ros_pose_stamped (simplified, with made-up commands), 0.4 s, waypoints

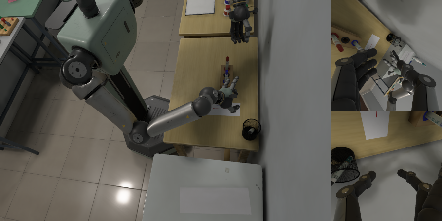R 652 34 171, 41 49 -77, -39 86 34, 44, tips 0 -31 145, 23 102 130, 0 30 146, -23 102 129. L 599 285 306, 34 -64 -69, 60 -42 68, 40, tips 0 30 145, 23 -28 147, 0 -28 147, -23 -28 147. Base. Camera 735 -518 1180, -34 34 -88, 90 40 -19
right_pose: {position: {x: 0.6523, y: 0.0341, z: 0.1714}, orientation: {x: -0.147, y: 0.929, z: 0.225, w: 0.254}}
right_gripper: {position: 0.0436}
right_thumb: {thumb_x: 0.0000, thumb_y: -0.0315, thumb_z: 0.1448}
right_index: {index_x: 0.0230, index_y: 0.1020, index_z: 0.1296}
right_middle: {middle_x: 0.0000, middle_y: 0.0298, middle_z: 0.1465}
right_ring: {ring_x: -0.0230, ring_y: 0.1023, ring_z: 0.1289}
left_pose: {position: {x: 0.5988, y: 0.2854, z: 0.3058}, orientation: {x: 0.843, y: 0.368, z: 0.032, w: 0.391}}
left_gripper: {position: 0.0401}
left_thumb: {thumb_x: 0.0000, thumb_y: 0.0298, thumb_z: 0.1453}
left_index: {index_x: 0.0230, index_y: -0.0281, index_z: 0.1466}
left_middle: {middle_x: 0.0000, middle_y: -0.0280, middle_z: 0.1466}
left_ring: {ring_x: -0.0230, ring_y: -0.0277, ring_z: 0.1466}
base: {forward: 0.0000, left: 0.0000, turn_left: 0.000}

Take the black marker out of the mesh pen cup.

right_pose: {position: {x: 0.7246, y: -0.1066, z: 0.1592}, orientation: {x: 0.092, y: 0.927, z: 0.251, w: 0.264}}
right_gripper: {position: 0.0435}
right_thumb: {thumb_x: 0.0000, thumb_y: -0.0313, thumb_z: 0.1447}
right_index: {index_x: 0.0230, index_y: 0.1030, index_z: 0.1286}
right_middle: {middle_x: 0.0000, middle_y: 0.0295, middle_z: 0.1465}
right_ring: {ring_x: -0.0230, ring_y: 0.1024, ring_z: 0.1288}
left_pose: {position: {x: 0.5989, y: 0.2853, z: 0.3057}, orientation: {x: 0.843, y: 0.368, z: 0.032, w: 0.391}}
left_gripper: {position: 0.0402}
left_thumb: {thumb_x: 0.0000, thumb_y: 0.0303, thumb_z: 0.1452}
left_index: {index_x: 0.0230, index_y: -0.0286, index_z: 0.1465}
left_middle: {middle_x: 0.0000, middle_y: -0.0281, middle_z: 0.1465}
left_ring: {ring_x: -0.0230, ring_y: -0.0282, ring_z: 0.1465}
base: {forward: 0.0001, left: 0.0000, turn_left: 0.000}
